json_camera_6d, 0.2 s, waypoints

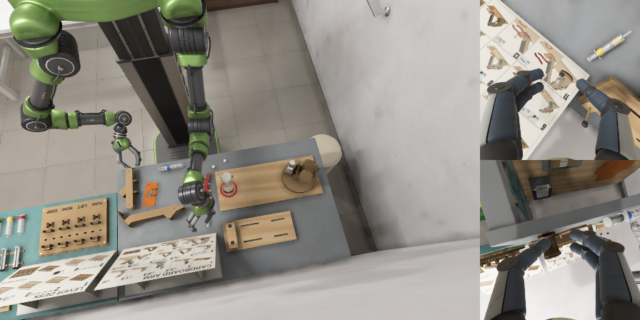R -535 25 1366, 45 89 9, 89 -45 -6, 30, tips 0 -24 145, 12 23 147, -12 23 147. L -168 270 1160, -21 76 61, 75 -28 60, 50, tips 0 34 146, 12 -33 147, -12 -33 146. Base. Camera 2096, -1 -37 -93
{"right": {"position": [-0.535, 0.025, 1.366], "rotation": [0.010, -0.106, 0.994, 0.892, -0.449, -0.057], "gripper": 0.030, "thumb": [0.000, -0.024, 0.145], "index": [0.012, 0.023, 0.147], "middle": [-0.012, 0.023, 0.147]}, "left": {"position": [-0.168, 0.270, 1.160], "rotation": [-0.625, -0.587, 0.515, 0.753, -0.276, 0.598], "gripper": 0.050, "thumb": [0.000, 0.034, 0.146], "index": [0.012, -0.033, 0.147], "middle": [-0.012, -0.033, 0.146]}, "base": [0.000, 0.000, 0.000]}

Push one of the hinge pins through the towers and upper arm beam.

{"right": {"position": [-0.535, 0.025, 1.366], "rotation": [0.010, -0.106, 0.994, 0.892, -0.448, -0.056], "gripper": 0.030, "thumb": [0.000, -0.024, 0.146], "index": [0.012, 0.023, 0.147], "middle": [-0.012, 0.023, 0.147]}, "left": {"position": [-0.132, 0.271, 1.152], "rotation": [-0.363, -0.739, 0.568, 0.908, -0.142, 0.395], "gripper": 0.050, "thumb": [0.000, 0.034, 0.146], "index": [0.012, -0.033, 0.147], "middle": [-0.012, -0.032, 0.146]}, "base": [0.000, 0.000, 0.000]}
